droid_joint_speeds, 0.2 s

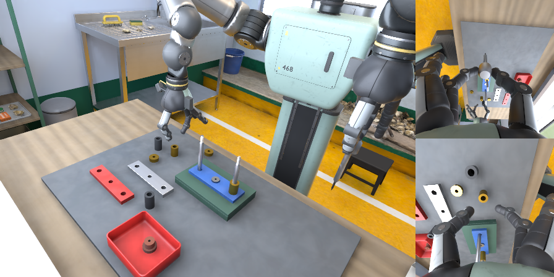R joints 128 43 -128 119 -67 18 -12, 467 -237 98, -1 1 -100, -99 12 1, 39, tips 0 -29 145, 23 103 129, 0 27 147, -23 103 129. L joints 148 28 -131 99 -75 47 -39, 518 212 296, 1 -1 -100, 99 -13 1, 20, tips 0 20 144, 23 -78 145, 0 -18 146, -23 -78 145. Torso joints 673. Base. Camera 998 221 532, -71 -46 -54, -59 81 8

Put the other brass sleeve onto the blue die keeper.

[-0.12, 0.02, 0.02, 0.01, 0.00, -0.13, 0.00, 0.69, 0.000, 0.000, 0.000, 0.000, 0.000, 0.000, 0.000, 0.000, 0.000, 0.000, 0.000, 0.000, 0.01, 0.00, 0.00, 0.00, -0.01, 0.01, 0.00, 0.96, 0.000, 0.000, 0.000, 0.000, 0.000, 0.000, 0.000, 0.000, 0.000, 0.000, 0.000, 0.000, -0.003, 0.000, 0.000, 0.00]
